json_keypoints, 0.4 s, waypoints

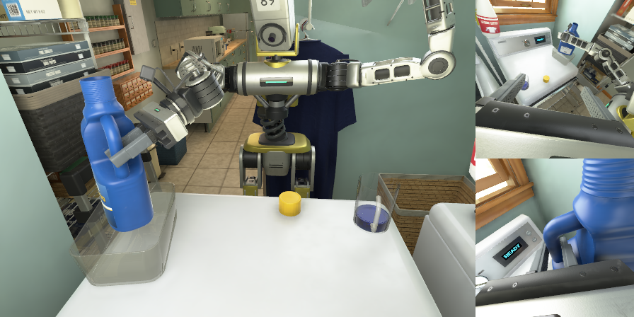R 741 -261 1241, 66 -65 -38, -70 -71 0, 24. L 273 285 1463, 62 -63 -47, -71 -70 0, 110. Camera 1144 30 1453, -87 -16 -46, -15 99 -5
{"right": {"points": [661.6, -183.4, 1286.5, 756.2, -245.4, 1240.6, 725.3, -276.8, 1240.6]}, "left": {"points": [198.2, 360.2, 1519.1, 226.6, 239.1, 1462.9, 318.9, 330.6, 1462.7]}}

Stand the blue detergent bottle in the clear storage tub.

{"right": {"points": [661.0, -181.5, 1222.0, 746.2, -253.1, 1175.9, 731.8, -267.5, 1176.3]}, "left": {"points": [197.2, 360.7, 1519.2, 225.7, 239.6, 1463.1, 318.0, 331.1, 1462.9]}}
